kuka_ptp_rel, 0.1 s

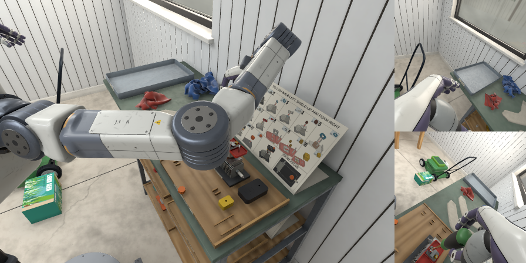R joints -10 94 23 69 125 -94 -71, 421 -594 352, -1 0 -100, 55 84 0, 37, tips 15 20 125, 24 73 125, 7 73 125, -10 40 66, -22 40 59. L joints 47 71 -15 121 80 -73 85, 518 272 437, 25 -72 -64, -91 -41 11, 96, tips 15 12 123, 21 -106 124, 4 -106 125, -13 -107 122, -28 -104 102. Torso joints 789. Camera -219 -630 739, 75 18 -63, 23 -97 0

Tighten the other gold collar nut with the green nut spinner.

R: PTP_REL {A1 -2.11, A2 1.35, A3 0.08, A4 -1.22, A5 1.85, A6 -0.63, A7 -3.06}
R: GRIP(24.2)
R: SET_index({index_x 0.0, index_y 1.4, index_z 0.1})
L: PTP_REL {A1 0.14, A2 -0.09, A3 -0.08, A4 0.06, A5 -0.08, A6 -0.11, A7 0.09}
